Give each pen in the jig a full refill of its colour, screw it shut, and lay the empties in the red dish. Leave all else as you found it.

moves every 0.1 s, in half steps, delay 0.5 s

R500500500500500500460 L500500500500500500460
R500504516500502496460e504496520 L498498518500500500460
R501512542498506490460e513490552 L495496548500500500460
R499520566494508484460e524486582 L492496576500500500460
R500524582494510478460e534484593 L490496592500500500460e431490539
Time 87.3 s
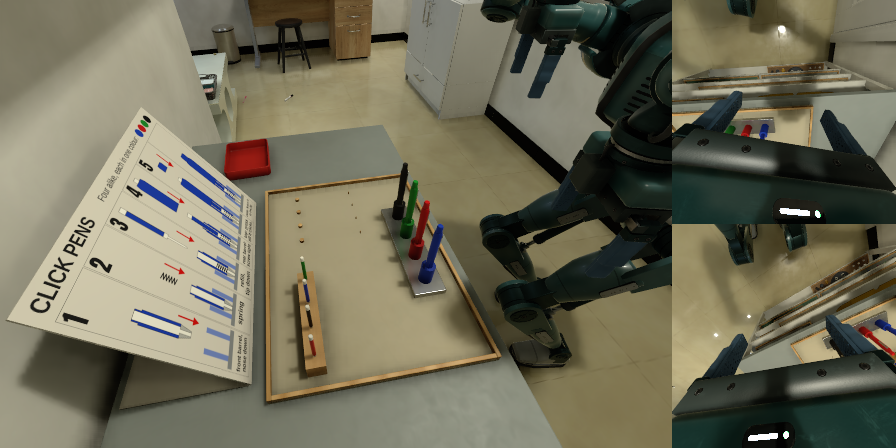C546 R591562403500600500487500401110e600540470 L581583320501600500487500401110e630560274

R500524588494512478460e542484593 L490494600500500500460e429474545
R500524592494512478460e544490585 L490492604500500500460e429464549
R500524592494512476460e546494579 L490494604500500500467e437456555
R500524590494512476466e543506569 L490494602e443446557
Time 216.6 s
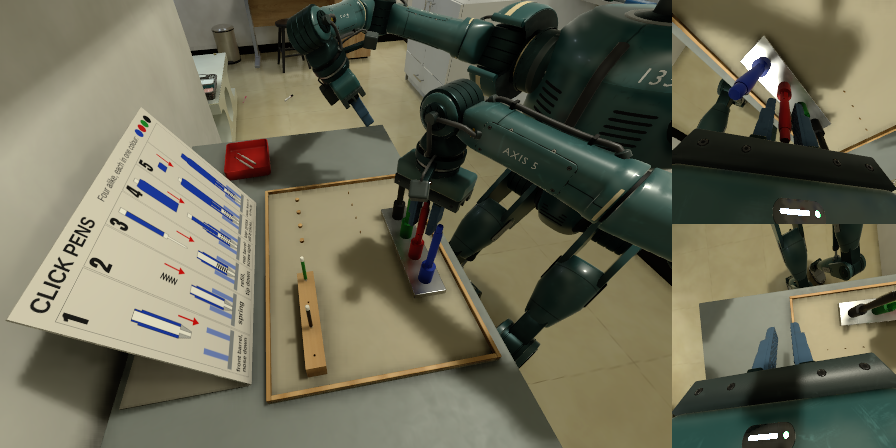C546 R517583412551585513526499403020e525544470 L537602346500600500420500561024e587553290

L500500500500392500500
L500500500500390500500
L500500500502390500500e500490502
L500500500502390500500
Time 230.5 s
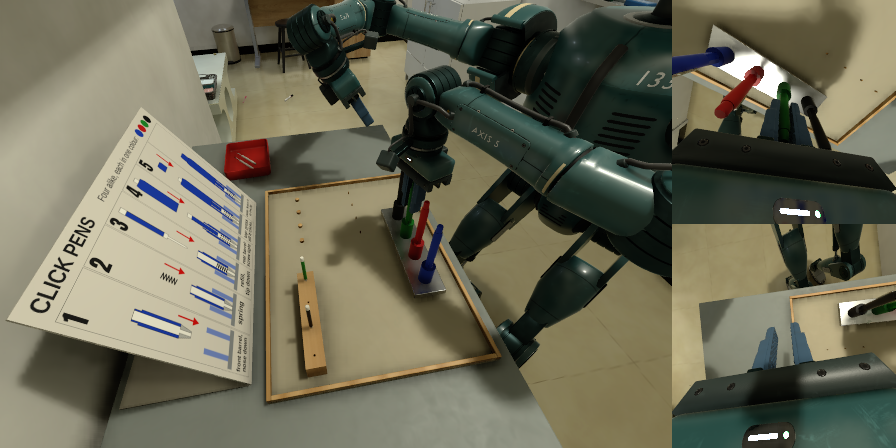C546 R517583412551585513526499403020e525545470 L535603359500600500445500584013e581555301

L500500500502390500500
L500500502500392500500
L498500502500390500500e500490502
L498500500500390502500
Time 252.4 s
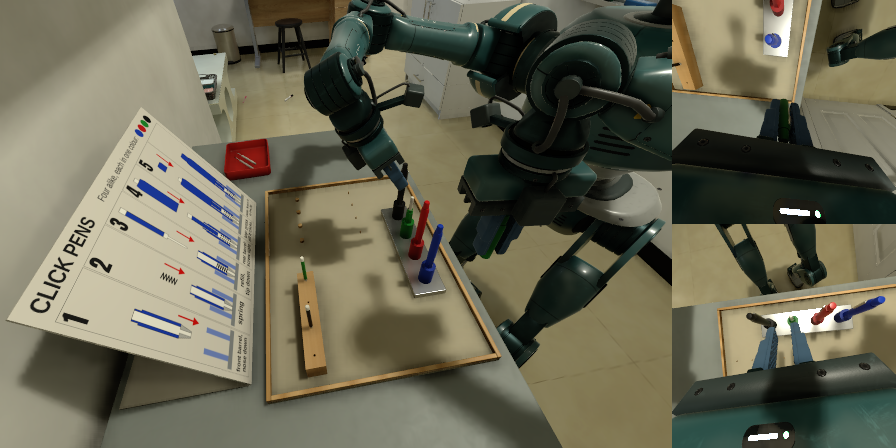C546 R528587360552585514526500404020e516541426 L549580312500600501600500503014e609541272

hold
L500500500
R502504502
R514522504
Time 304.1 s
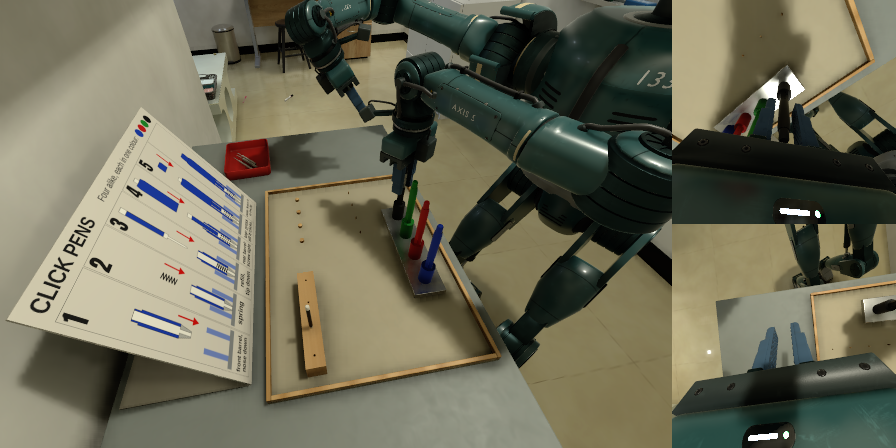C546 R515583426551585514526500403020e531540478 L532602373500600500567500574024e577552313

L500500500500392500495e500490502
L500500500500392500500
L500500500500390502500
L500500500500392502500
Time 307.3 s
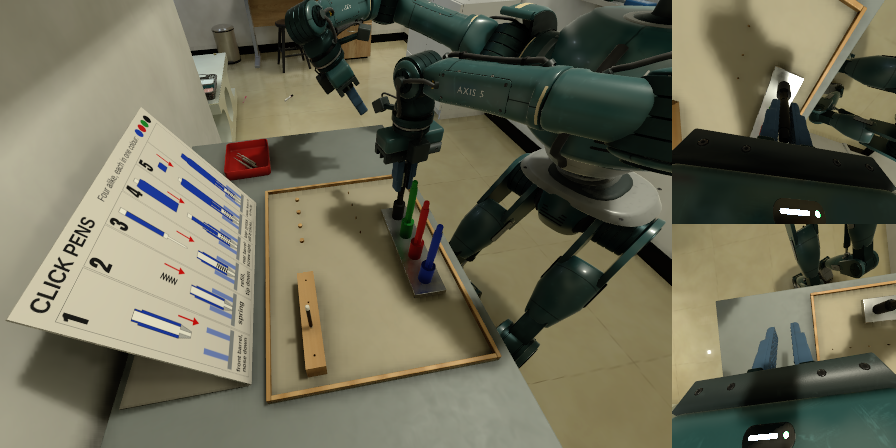C546 R515583426551585514526500403020e531540478 L532602373500600500594500534013e579536315

L500500500500610500500
L500500500500610498500
L500500500500610500500e496512500
L500502500500610500500
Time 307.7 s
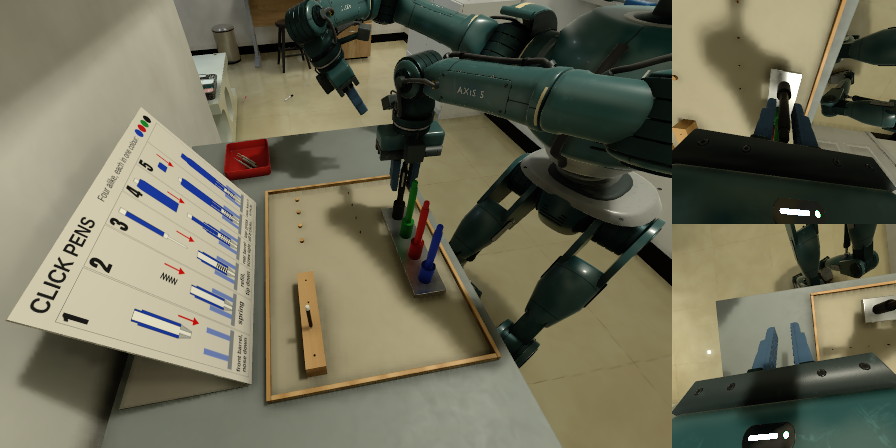C546 R515583426551585514526500403020e531540478 L532602373500600500600500501024e579537315

L500500500498610500500
L500500500498610500500e498510500
L500500500500610500500
L500500500500610498500
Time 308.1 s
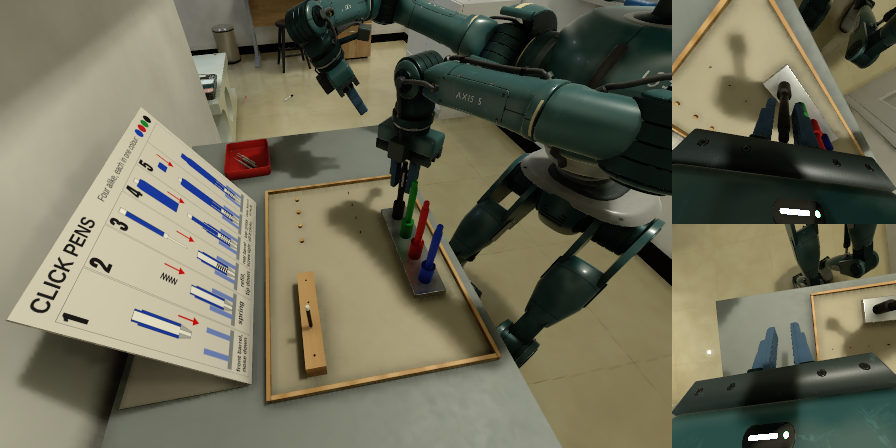C546 R515583426551585514526500403020e531540478 L532602373500600500569500427024e578541314

L500500500500610500500e498510500
L500500500500610500500
L500500500500608500500e500502500
L500500500500610500500
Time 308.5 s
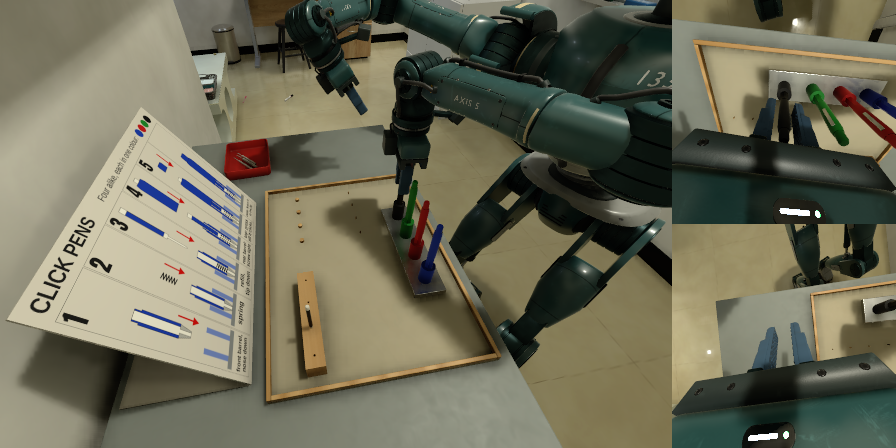C546 R515583426551585514526500403020e531540478 L532602373500600500493500400024e577544314

L500500500498610500500
L500500500498610500500
L500500500500610500500e500506498
L500500500500608500500
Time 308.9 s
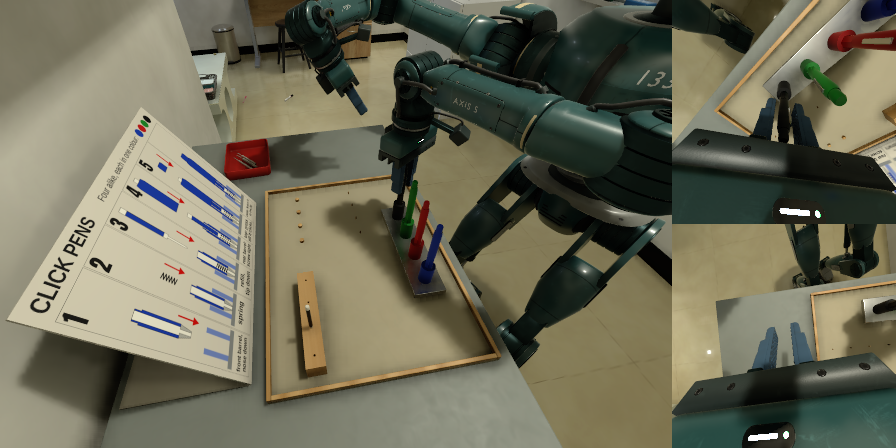C546 R515583426551585514526500403020e531540478 L532602373500600500421500438024e577547313

L498500500500608500500
L500500500500610500500e500506498
L500500500500610500500
L500500500500608500500
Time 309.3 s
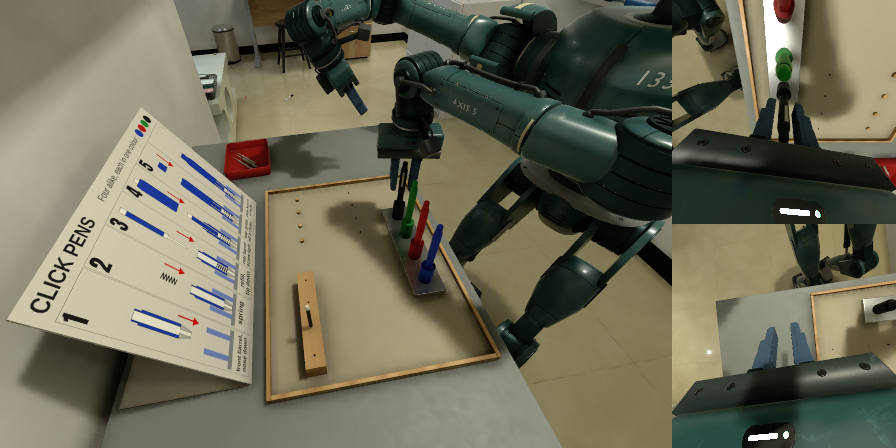C546 R515583426551585514526500403020e531540478 L532602373500600499401500517024e577548313

L500502500500610500500e498502502
L500500500500610500500
L500500500500610500500
L500500500500602500500
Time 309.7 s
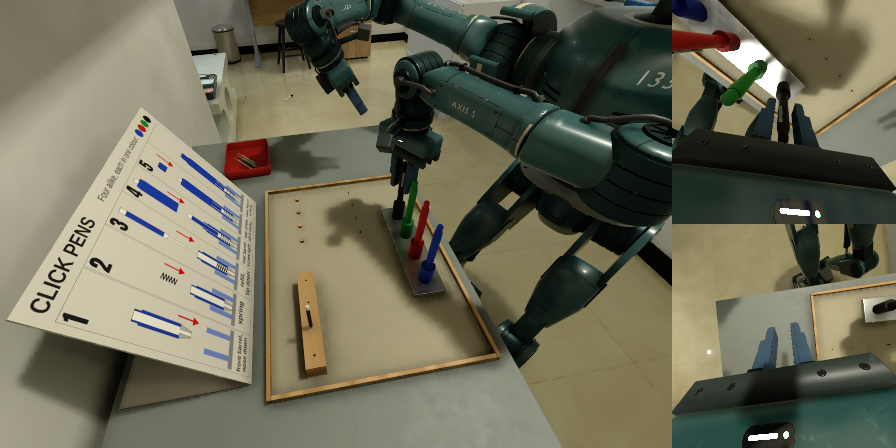C546 R515583426551585514526500403020e531540478 L532602373500600500446500584024e577550313

L500500500500564500500
L500500500500524500500
hold
hold
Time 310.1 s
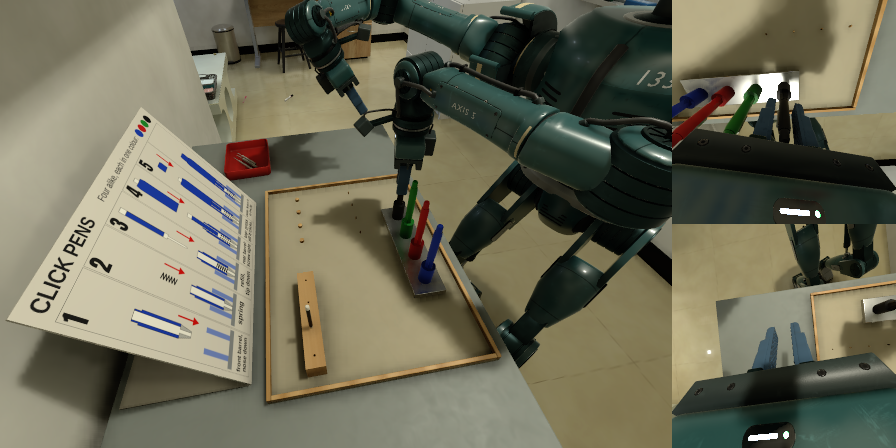C546 R515583426551585514526500403020e531540478 L532602373500600500524500597024e577550313

L500500500500494500485
L500500500500482500500e502492498
L500500500500446500500
L500500500500410500500
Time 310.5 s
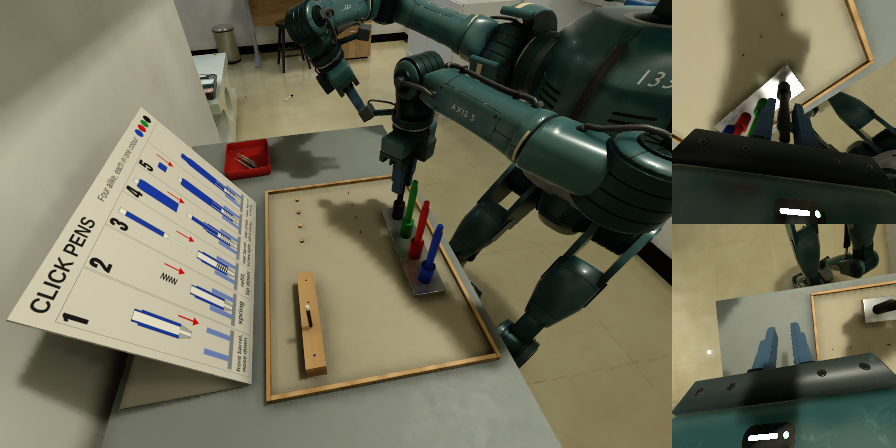C546 R515583426551585514526500403020e531540478 L532602373500600500568500574024e577552313

L500500500500394500500e502494498
L500500502500392500500
L500500502500392500500
L500500502500392500500e502492500
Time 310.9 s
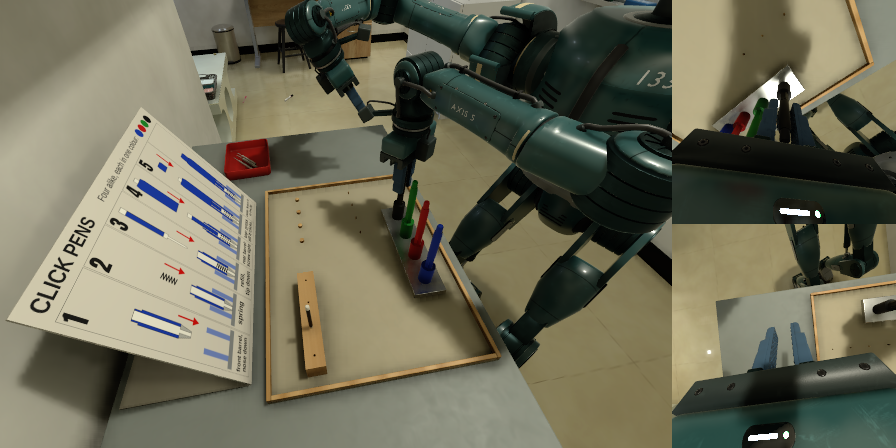C546 R515583426551585514526500403020e531540478 L532602373500600500559500581015e577551313

L500500502502392502500
L500500502502392502500
L498500502502390500500
L498500502500392500500e500490504
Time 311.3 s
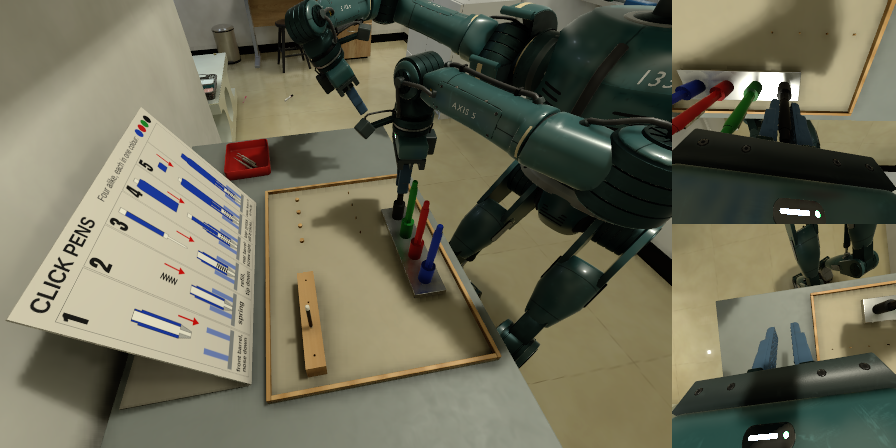C546 R515583426551585514526500403020e531540478 L532602373500600500484500599014e577550313

L498500502500392502500
L498500502502392502500
L498500500502392502500e502490498
L498500500502390502500
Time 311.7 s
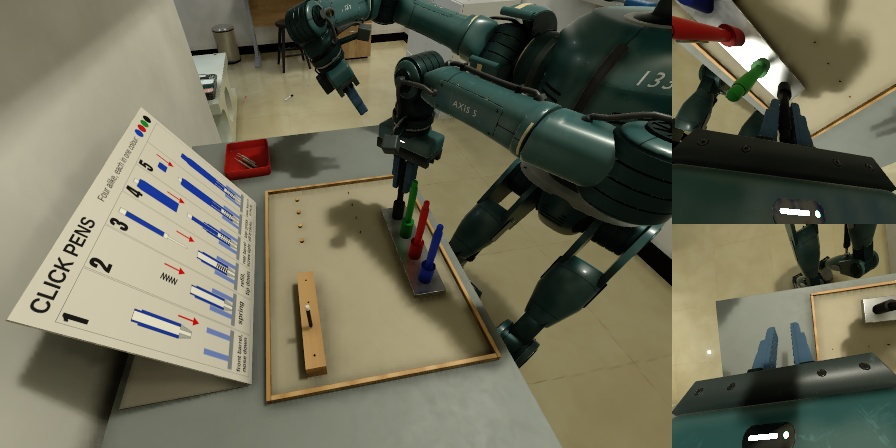C546 R515583426551585514526500403020e531540478 L533602373500600500423500564014e577549313

L498500500500392502500
L498500500500390502500e502490500
L498500500500390502500
L498500500500390502500
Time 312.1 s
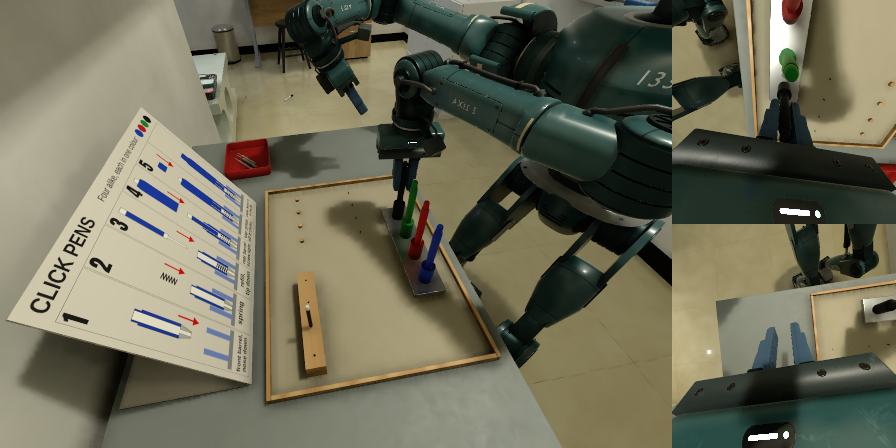C546 R515583426551585514526500403020e531540478 L533602373501600499401501488014e577548313

L498500500500392502500e502484502
L498500500500392502500
L498500500500390502500
L500500500502390500500e504486498
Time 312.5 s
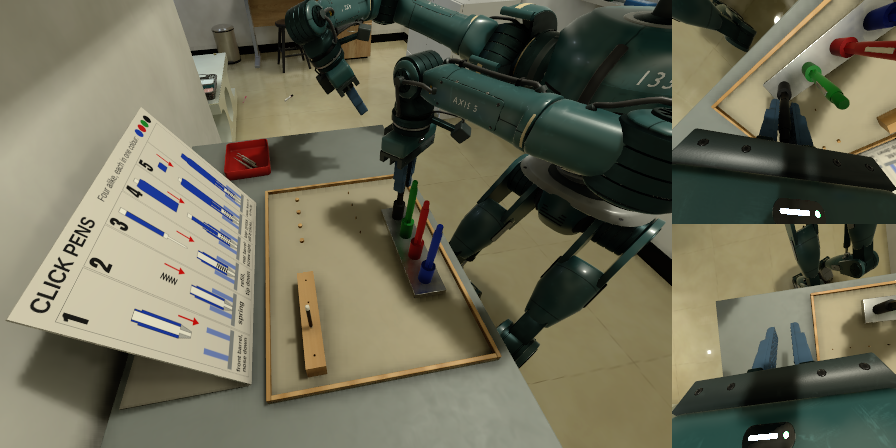C546 R515583426551585514526500403020e531540478 L533602373501600500441500419014e577545314

L500500500502392500500
L500500500500392500500
L500500500500392500500
L500500500500392500500e504480504
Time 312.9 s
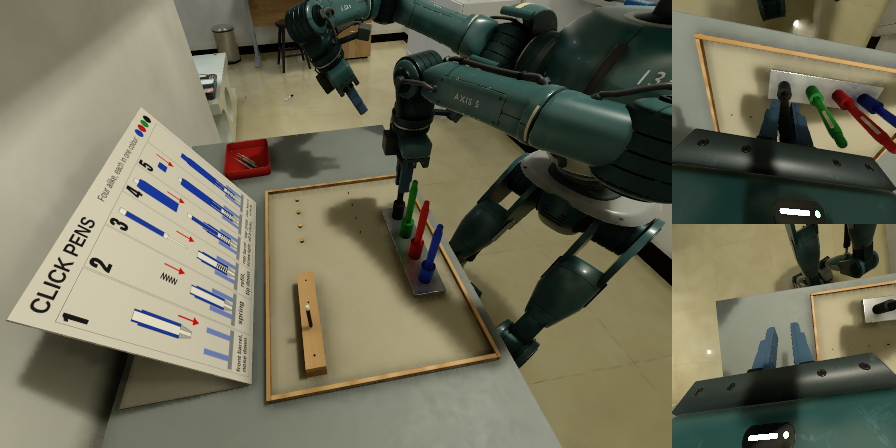C546 R515583426551585514526500403020e531540478 L532602373501600500519500402014e577543314

L500500500500390500500
L500500500500398500500
L500500502500436500500
hold
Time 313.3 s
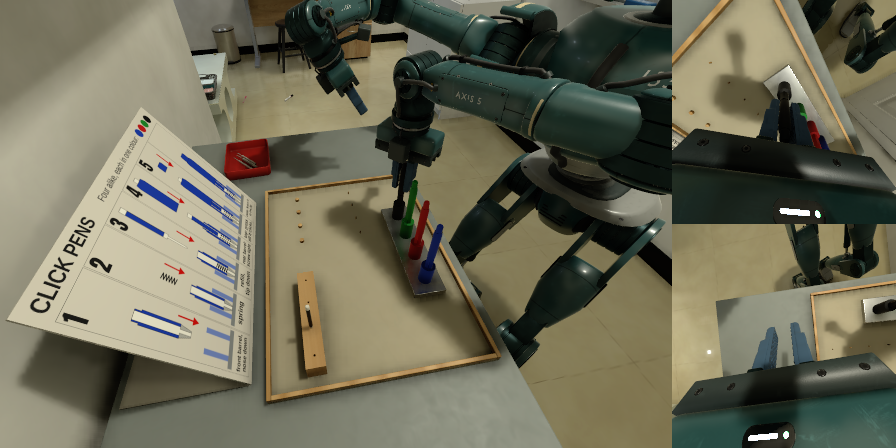C546 R515583426551585514526500403020e531540478 L532602373501600501585500448014e578540314

hold
L500500500500500500500
hold
L500500500500506500515
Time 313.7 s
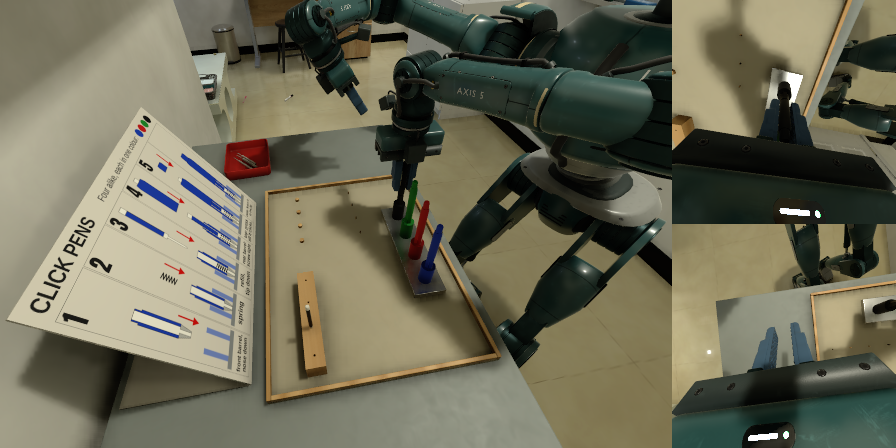C546 R515583426551585514526500403020e531540478 L532602373500600500597500525014e579537315

L500500500500540500510
L500500500500578500500e500508496
L500500500500594500500
L500498500500596500500
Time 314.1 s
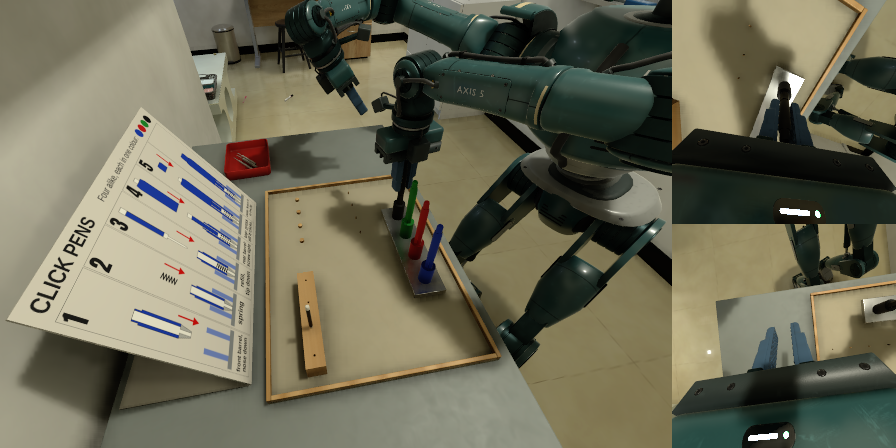C546 R515583426551585514526500403020e531540478 L532602373500600500594500534014e579537315

L500500500500596500500
L502500500500596498500e498510498
L500500500500596498500
L500500500500596500500
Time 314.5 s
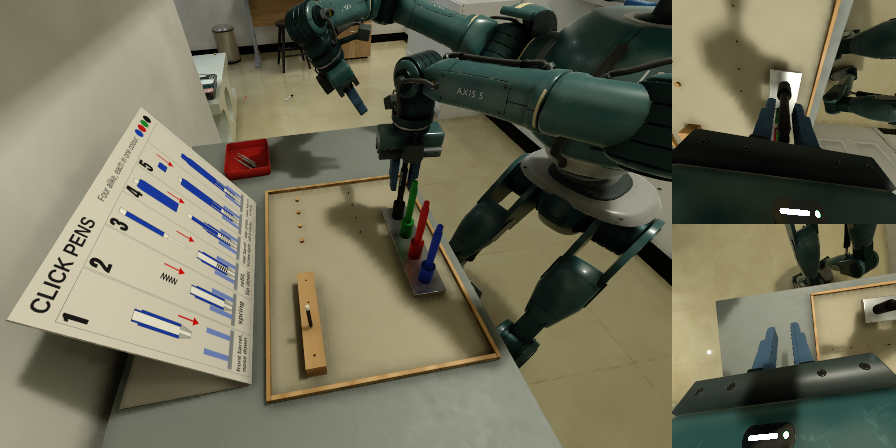C546 R515583426551585514526500403020e531540478 L532602373500600500600500496024e578538315

L500502500500598500500
L500500500500598500500e498506500
L500500500500596500500
L500500500498596500500
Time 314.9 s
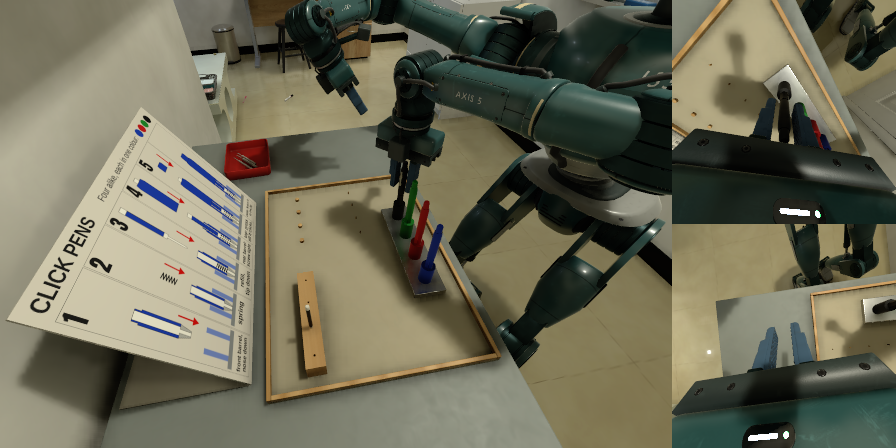C546 R515583426551585514526500403020e531540478 L532601373500600500572500431024e578541314

L500500500498596500500
L500500500500598500500e500506498
L500500498500598500500
L500500500500590500500
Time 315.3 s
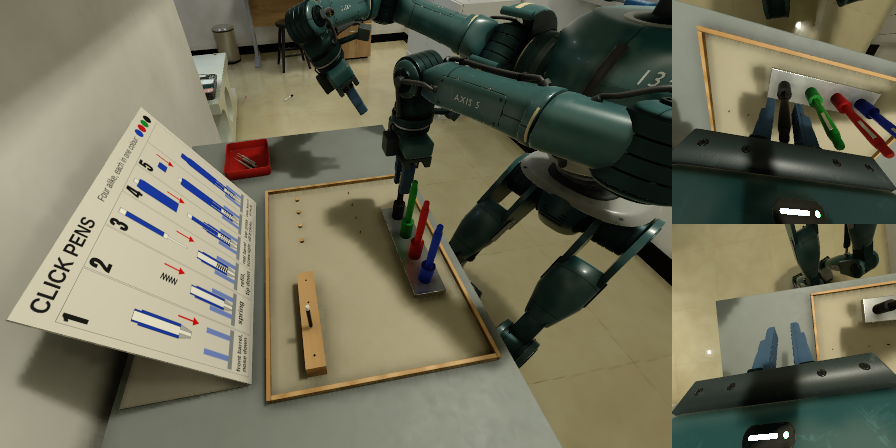C546 R515583426551585514526500403020e531540478 L532601373501600500507500400024e578543313

L500500500500556500500
hold
L500500500
L500500500500500500500
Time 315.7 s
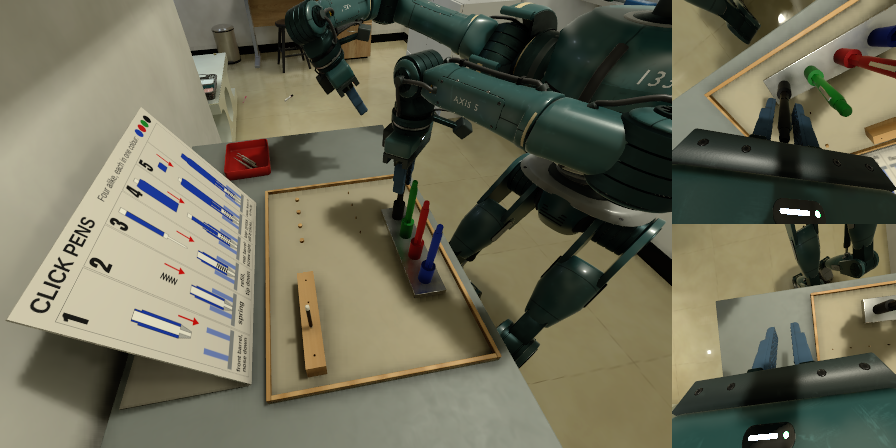C546 R515583426551585514526500403020e531540478 L532602373500600500439500421024e577545313

hold
L500500500
L500500500500498500484
L500500500500494500500
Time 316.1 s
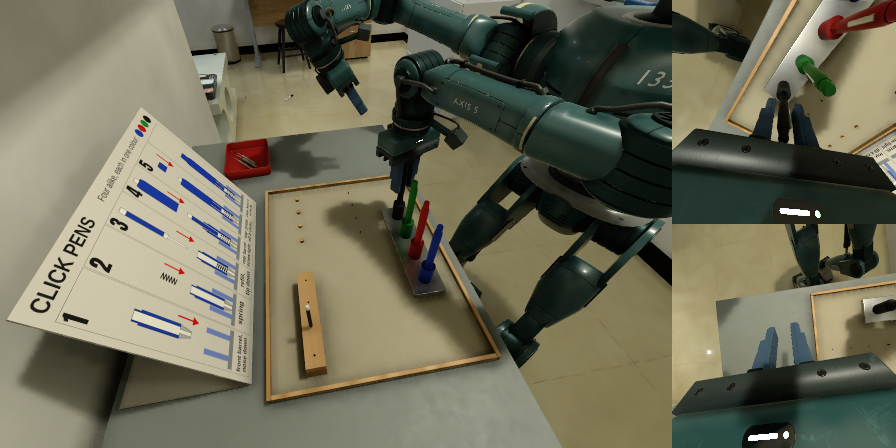C546 R515583426551585514526500403020e531540478 L532602373500600500416500446024e577547313

L500500500500484500500
L500500500500448500500e500488504
L500500502500412500500
L500500502500394500500
L500500500500392500500
L500500500502392500500e502488500
